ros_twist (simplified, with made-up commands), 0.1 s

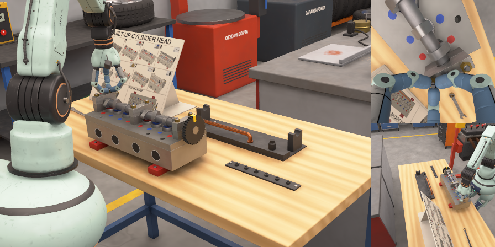R 385 149 151, 0 1 -100, -25 97 1, 7, tips 0 -12 132, 10 6 133, -10 7 132. Base. Camera -793 -885 655, 78 50 -38, 51 -86 -6

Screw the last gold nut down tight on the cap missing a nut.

twist: {linear: {x: -0.001, y: -0.001, z: 0.009}, angular: {x: -0.02, y: 0.08, z: -1.94}}
gripper: {position: 0.017}
thumb: {thumb_x: 0.000, thumb_y: 0.000, thumb_z: 0.000}
index: {index_x: 0.000, index_y: 0.000, index_z: 0.000}
middle: {middle_x: 0.000, middle_y: 0.000, middle_z: 0.000}
cmd_vel: {linear: {x: 0.000, y: 0.000}, angular: {z: 0.00}}
